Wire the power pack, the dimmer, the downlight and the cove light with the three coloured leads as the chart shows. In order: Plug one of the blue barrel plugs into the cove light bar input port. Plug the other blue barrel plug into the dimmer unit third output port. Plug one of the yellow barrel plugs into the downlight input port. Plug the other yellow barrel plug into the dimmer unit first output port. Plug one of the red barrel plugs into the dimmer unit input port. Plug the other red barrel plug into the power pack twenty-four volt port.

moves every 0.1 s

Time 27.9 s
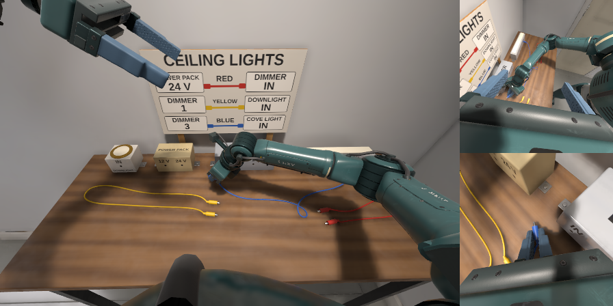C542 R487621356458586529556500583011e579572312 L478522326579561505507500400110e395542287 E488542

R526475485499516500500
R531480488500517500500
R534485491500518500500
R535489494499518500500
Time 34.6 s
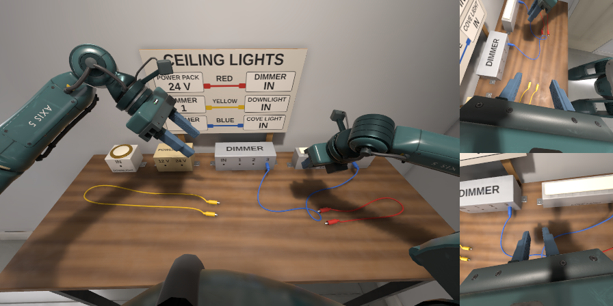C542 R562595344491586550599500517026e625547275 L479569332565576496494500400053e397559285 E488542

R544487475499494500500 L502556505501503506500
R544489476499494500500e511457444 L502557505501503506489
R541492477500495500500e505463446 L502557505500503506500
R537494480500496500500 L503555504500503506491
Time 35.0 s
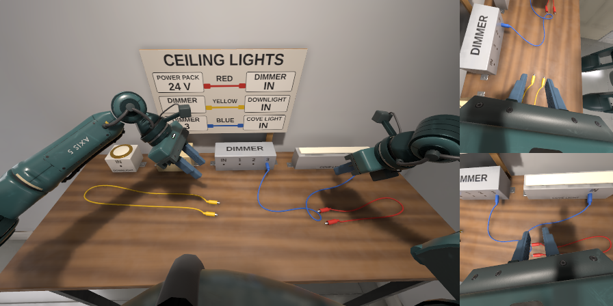C542 R579591334487586549597500525026e630530252 L481592334559581494490500401033e399567284 E488542

R530497483500497499500 L504550502501503506500
R522499487500498499500 L503543501501502505496
R511500492 L503533501501501504500
L503523501500501503500
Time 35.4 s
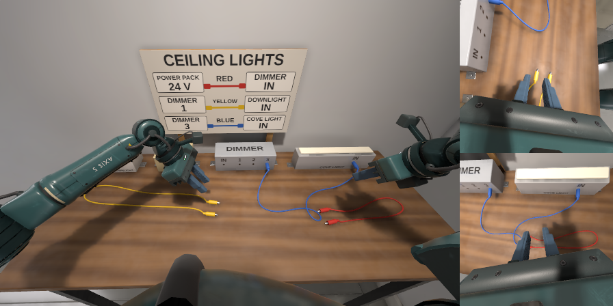C542 R587590329487586549596500527026e628522240 L482608335553584493487500401026e402573283 E488542

R500501500 L502511501
L500504500
hold
hold
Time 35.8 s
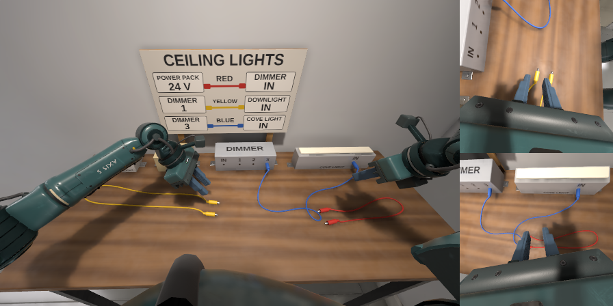C542 R587590329487586548596500527026e629522240 L482611335552585493487500401026e403573283 E488542

L502506499
L505513497
L506519496
L506521497
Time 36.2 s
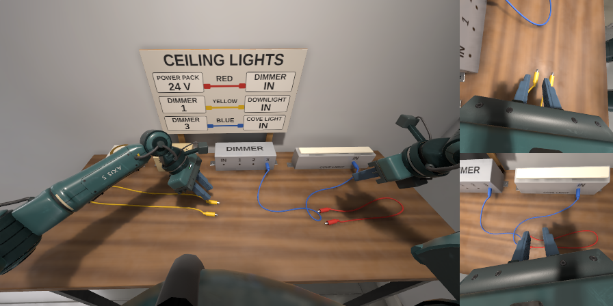C542 R587590329487586548596500527026e629522240 L484615334552585493487500401026e404575283 E488542

L504521498
L503519498
L502516499
L501513499
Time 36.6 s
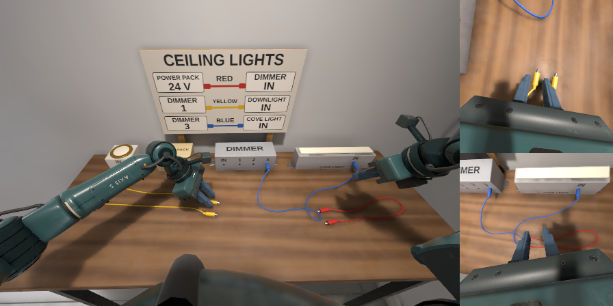C542 R587590329487587548596500527026e629522240 L485624333552585493486500401026e406579282 E488542

L500510500
L500508500
hold
hold
L500501500500500500475
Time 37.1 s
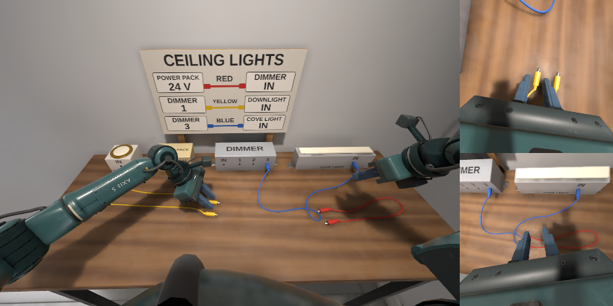C542 R587590329487586548596500527026e629522240 L485626333552585493487500401026e406580281 E488542

hold
hold
hold
hold
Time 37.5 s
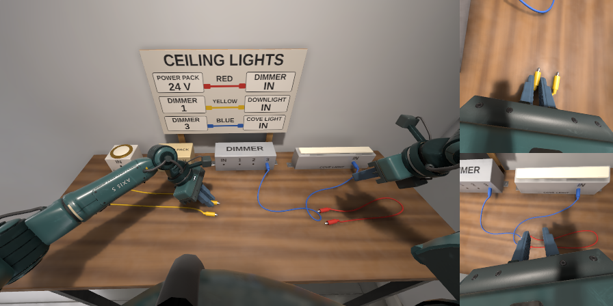C542 R587590329487586548596500527026e629522240 L485626333552585492486499401011e406580281 E488542

hold
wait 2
L497491501501496500500
L493482501501492500500
L486477502500488500500
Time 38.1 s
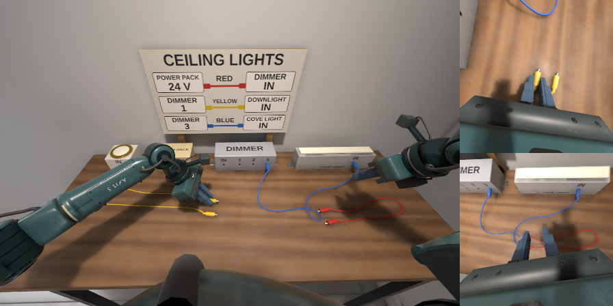C542 R587590329487587548596500527026e628522240 L484624333553585495490500400011e404579280 E488542

L479479502499485500500
L473481503500482500500
L469483503500481500500
L466487503500481500500
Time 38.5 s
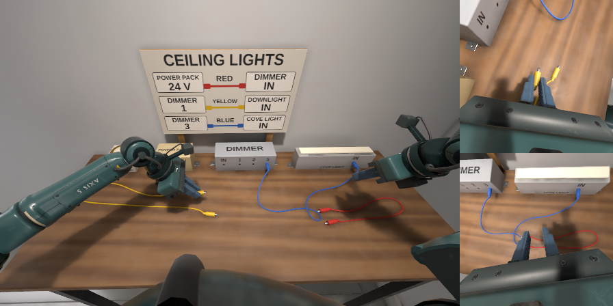C542 R587590329487586548596500527026e629522240 L475615334552585507513500401011e394576275 E488542

L464489504500481500500
L464492505500481500500
L464493505500481500500
L464494505500480500500
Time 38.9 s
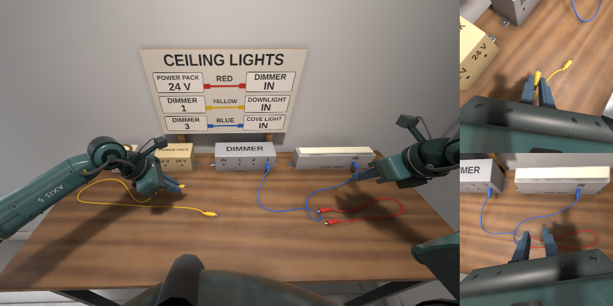C542 R587590329487586548596500527026e629522240 L461611336548585521540500408011e385573266 E488542

L463495505500480500500
L463497505499481500500
L463497506500481500500
L462498506500480500500
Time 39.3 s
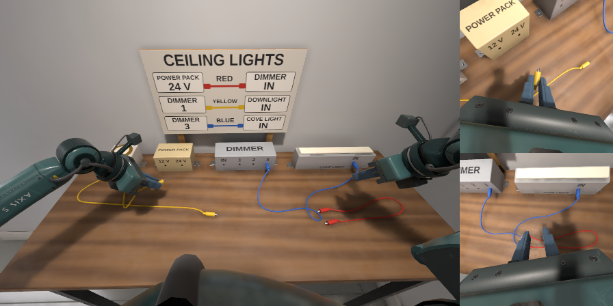C542 R587590329487586548596500527026e629522240 L443609339540585535566500425011e378571259 E488542

L462500506500480500500
L463501507500481500500
L464501507500481501500
L464502508500481501500
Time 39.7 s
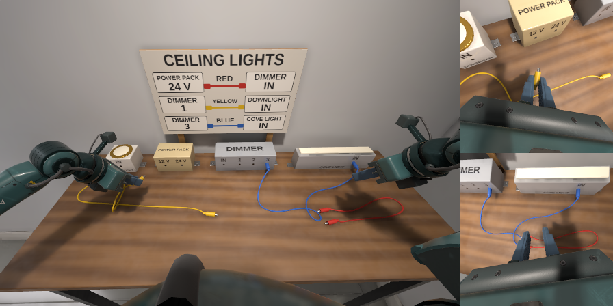C542 R587590329487586548596500527026e629522240 L428609342528585545585500447011e374569253 E488542

L464504508500481500500
L464506509500480500500
L466506509500480500500
L468508510500481500500
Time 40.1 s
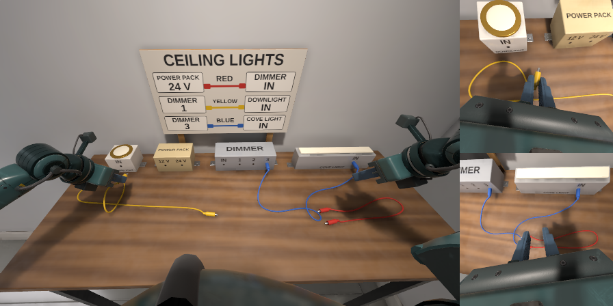C542 R587590329487586548596500527026e629522240 L413611346514585551596500473011e373568250 E488542

L471510511500482500500
L477512511500485500500
L483512510500487501500
L490511509500491501500
